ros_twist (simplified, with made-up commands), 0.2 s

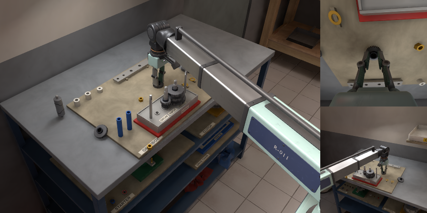R 844 -238 39, 0 0 -100, -2 100 0, 22. Base. Camera 125 540 826, 50 -55 -66, -73 -68 1

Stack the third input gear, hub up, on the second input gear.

twist: {linear: {x: 0.001, y: 0.004, z: 0.025}, angular: {x: 0.00, y: 0.00, z: 0.00}}
gripper: {position: 0.012}
cmd_vel: {linear: {x: 0.000, y: 0.000}, angular: {z: 0.00}}
